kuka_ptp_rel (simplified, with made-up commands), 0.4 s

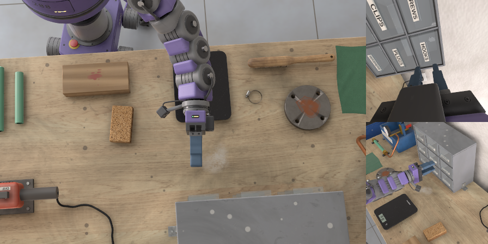R joints -18 20 -34 15 -81 19 52, 608 519 1144, 99 14 -4, 5 -4 100, 28. Torso joints 175. Camera 741 498 2342, -19 -2 -98, -13 99 0

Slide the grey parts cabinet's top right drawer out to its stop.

PTP_REL {A1 -0.71, A2 0.80, A3 1.65, A4 0.14, A5 -7.78, A6 0.24, A7 1.38}
